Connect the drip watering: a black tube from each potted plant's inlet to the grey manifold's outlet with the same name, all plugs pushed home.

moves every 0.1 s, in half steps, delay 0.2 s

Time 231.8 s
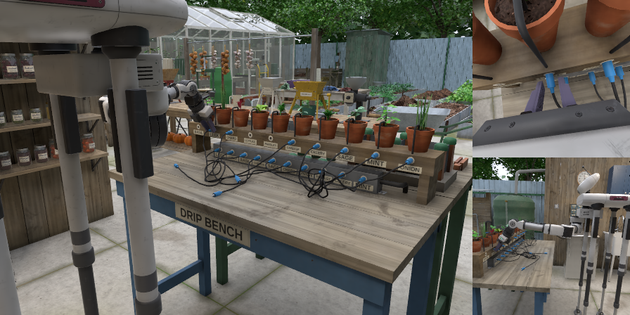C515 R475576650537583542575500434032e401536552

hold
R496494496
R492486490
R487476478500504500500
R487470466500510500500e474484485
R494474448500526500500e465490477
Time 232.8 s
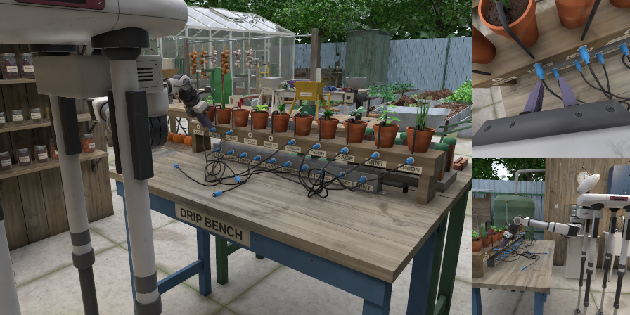C515 R473570640542583536565500424032e393534547

R541506407498578502500e508516506
R543506411498578502500
R547504415498578502500
R548504421500576502500e541506527
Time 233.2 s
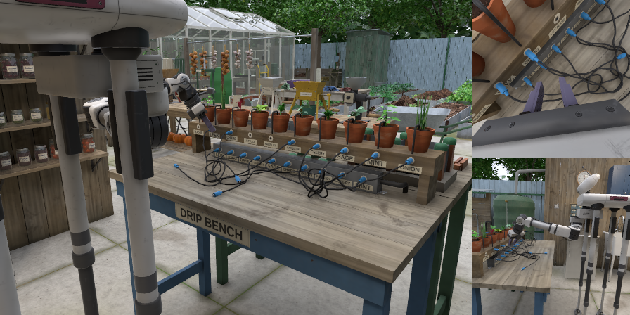C515 R479570620552584511520501402032e392539546

R548502423500576502500e547500529
R546502423500576502500e553500530
R544504423500576502500e557502530
R540512421500576502500e555504526
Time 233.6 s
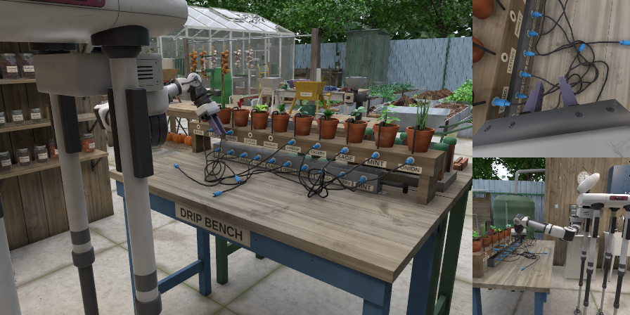C515 R490570600547585478457501410032e400541551

R534524419500576502500e553512522
R530548423500572502500e543504517
R528568429502566502500e538498515
R524580439502558500500e534514511
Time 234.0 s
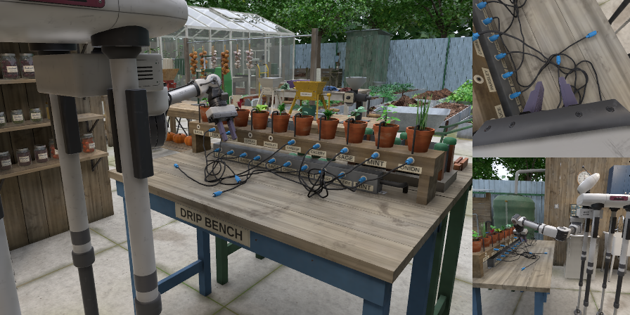C515 R498573583527586457415500447032e411542557

R521580451500548500500
R515564468500532500500
R509542482500520500500
R504518494
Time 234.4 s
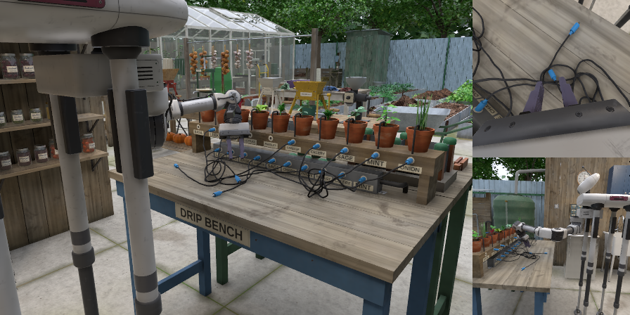C515 R503587571508586450401500485032e419546559

R500506498
R500500500
hold
hold
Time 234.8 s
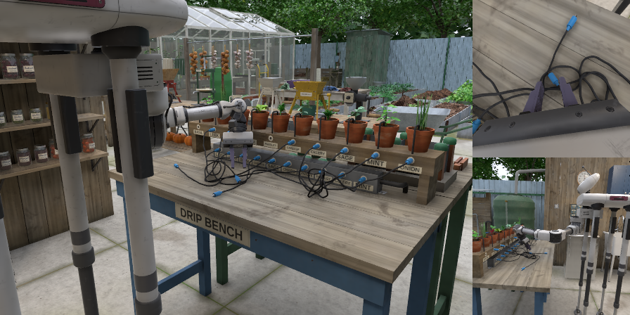C515 R505595567501586450400500498032e421549559

R500502490508476502492
R499506480516454504500e445494484
R497512476520444503500e439492480
R497520478518448503500e447498480
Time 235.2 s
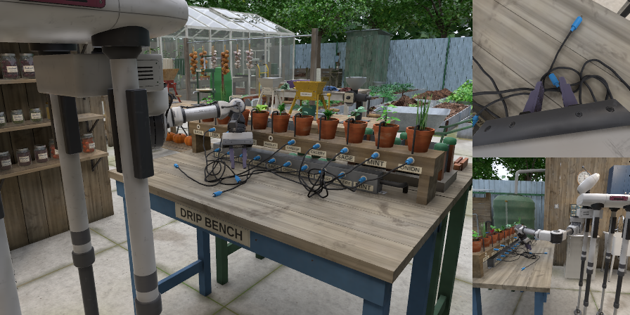C515 R505595565506588454401499486032e419549559

R500532486510466502500e472508487
R502540496
R500538506
R494528512
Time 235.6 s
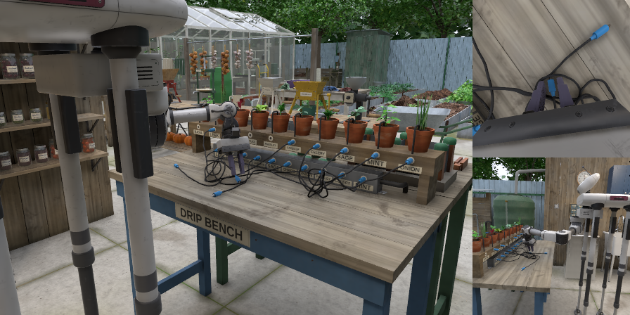C515 R504600562516593467410500457024e408549555

R492514516
R492506516500500502477
R494502510
R498500504500500500500
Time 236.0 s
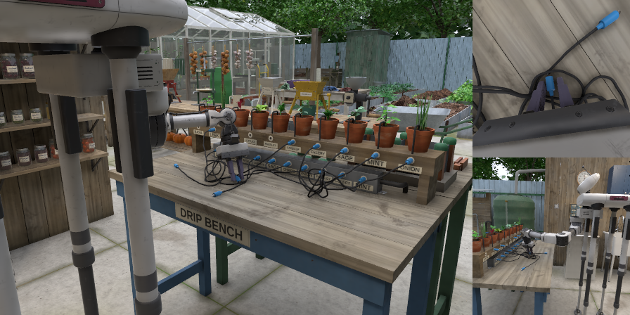C515 R504605564516593466410500457024e408552554

hold
hold
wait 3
R500490500
R500476500
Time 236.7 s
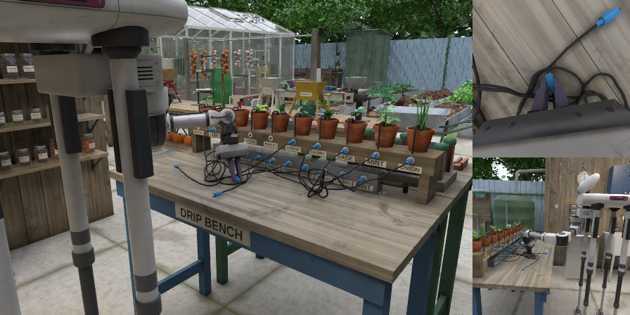C515 R503605565516593466410500457013e408552554

R500452504500494500500e496472502
R500428508500486500500e494462502
R500406516498474498500e490452500
R503392524496462498500e488448498
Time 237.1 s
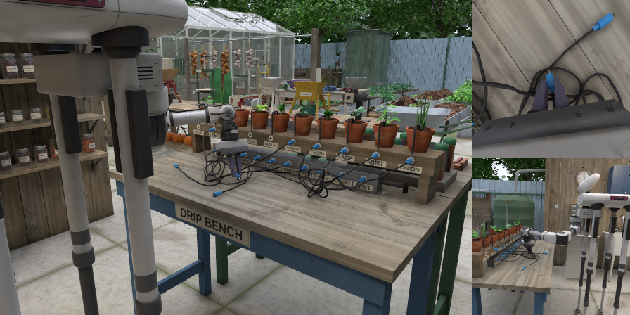C515 R503600565517593467411500455013e408549555

R503396532496448496500e482448495
R503414538498436496500
R501444546498428496500
R502470552498422494500e469480483
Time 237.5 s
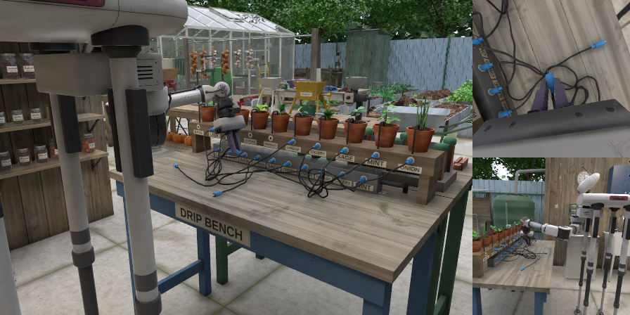C515 R504579571526592471426500432013e405538554

R502488554498418492500e465480479
R500496554498418494500e473478483
R498500556500420494500e480474485
R498498556502420494500
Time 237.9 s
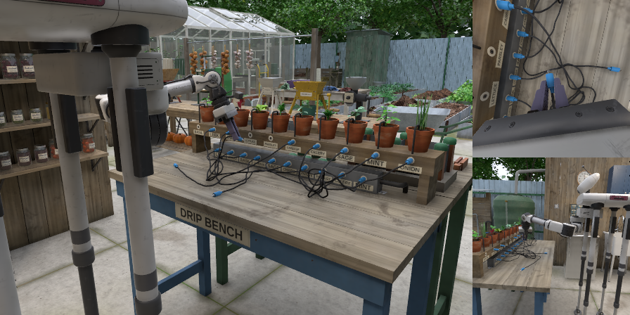C515 R504570581542590489475500403013e399533550

R496500556502418494500
R496498556502418494500e502462496
R498504554504426494500e512462502
R504508552504440496500e526472511
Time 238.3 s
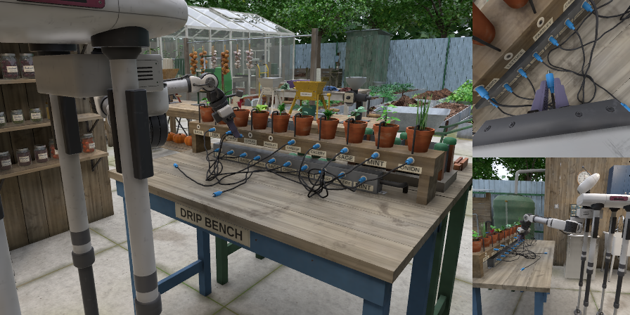C515 R504570593544589516534500406013e396527548

R515514550502460496500e537488519
R521520543502476498500
R521518531
R515512518
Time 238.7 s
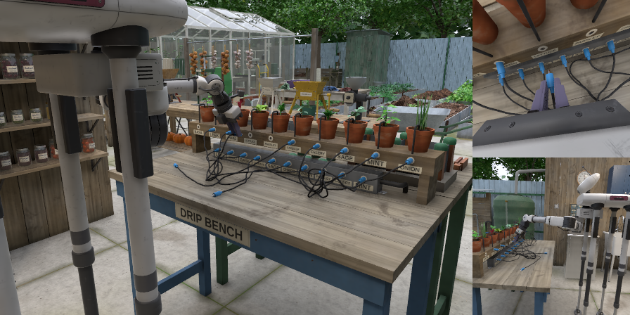C515 R505572605535587535571500430013e400521550

R506506508500500500500
hold
hold
hold
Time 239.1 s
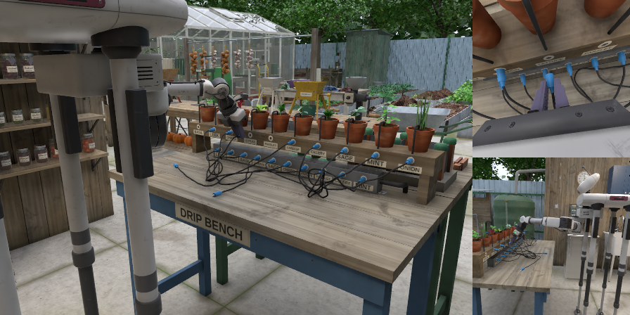C515 R508575610533587537575500433013e405523552

hold
R510504508512498490500
R520504513521498481500
R522504513520498483500
R518500515512498490500
